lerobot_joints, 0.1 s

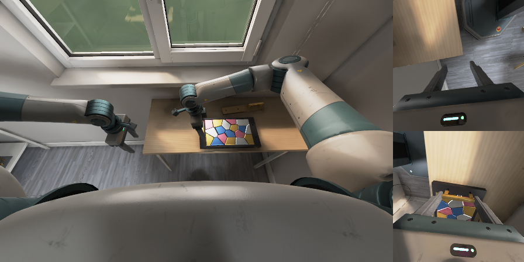R joints 76 14 -104 108 -107 92 7, 470 -43 67, 0 -24 -97, 100 1 0, 99. L joints 90 62 -124 137 -116 68 -12, 380 310 88, 0 0 -100, -100 4 0, 72. Torso joints 793. Base. Camera 120 0 699, 47 -1 -88, -2 -100 0
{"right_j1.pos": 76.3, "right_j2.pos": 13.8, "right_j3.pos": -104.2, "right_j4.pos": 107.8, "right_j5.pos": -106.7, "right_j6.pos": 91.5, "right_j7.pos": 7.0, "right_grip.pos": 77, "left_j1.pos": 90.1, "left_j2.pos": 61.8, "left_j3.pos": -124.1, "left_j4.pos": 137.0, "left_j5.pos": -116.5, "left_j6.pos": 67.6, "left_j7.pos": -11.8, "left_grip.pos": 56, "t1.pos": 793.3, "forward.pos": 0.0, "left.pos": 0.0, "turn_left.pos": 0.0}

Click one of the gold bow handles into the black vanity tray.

{"right_j1.pos": 75.8, "right_j2.pos": 13.8, "right_j3.pos": -104.6, "right_j4.pos": 107.3, "right_j5.pos": -107.4, "right_j6.pos": 91.1, "right_j7.pos": 6.8, "right_grip.pos": 69, "left_j1.pos": 90.1, "left_j2.pos": 61.8, "left_j3.pos": -124.1, "left_j4.pos": 137.0, "left_j5.pos": -116.5, "left_j6.pos": 67.6, "left_j7.pos": -11.8, "left_grip.pos": 56, "t1.pos": 793.3, "forward.pos": 0.0, "left.pos": 0.1, "turn_left.pos": 0.0}
